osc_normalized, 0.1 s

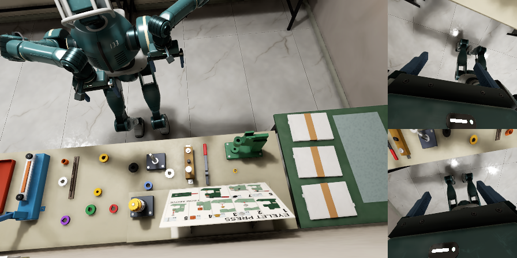R 412 28 419, 0 0 -100, 0 -100 0, 110. L 292 296 392, 0 0 -100, 0 -100 0, 110. Base. Camera 932 348 1159, -40 2 -92, 15 99 -5

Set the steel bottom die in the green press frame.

[0.000, 0.000, 0.000, 0.000, 0.000, 0.000, -1.00, 0.000, 0.000, 0.000, 0.000, 0.000, 0.000, -1.00, 0.093, -0.073, -0.029]
